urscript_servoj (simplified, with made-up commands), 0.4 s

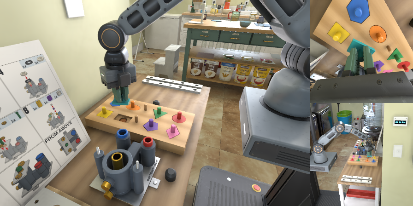R joints -19 44 80 0 55 52, 573 174 103, 0 -1 -100, -55 -84 0, 13. Torso joints 511. Base. Camera 302 573 380, 30 -79 -54, -93 -36 2
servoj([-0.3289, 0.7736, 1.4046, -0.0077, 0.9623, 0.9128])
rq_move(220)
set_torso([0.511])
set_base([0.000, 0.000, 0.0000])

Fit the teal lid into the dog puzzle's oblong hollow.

servoj([-0.3892, 0.8008, 1.4470, -0.0033, 0.8932, 1.2198])
rq_move(255)
set_base([0.000, 0.000, -0.0005])
